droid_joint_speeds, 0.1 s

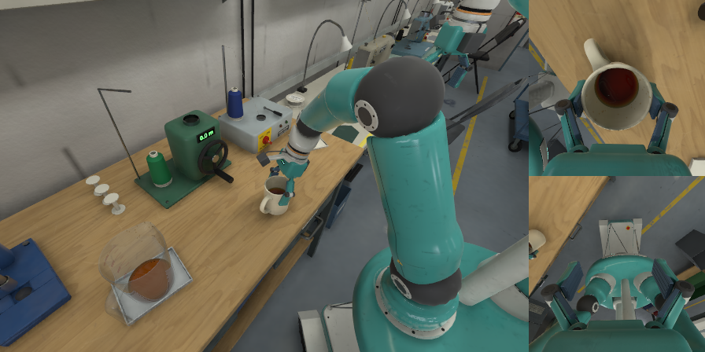R joints -44 40 41 -16 112 40, 437 34 350, 0 0 -100, 0 -100 0, 96. L joints 17 11 119 -48 54 120, 366 415 67, -8 29 -95, 97 26 0, 77. Torso joints 550. Camera -94 527 589, 71 -11 -70, -11 -99 4

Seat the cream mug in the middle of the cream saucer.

[0.00, 0.00, 0.01, 0.00, 0.00, 0.00, 0.00, -0.07, -0.02, -0.09, 0.08, 0.12, -0.05, 0.30, 0.001]
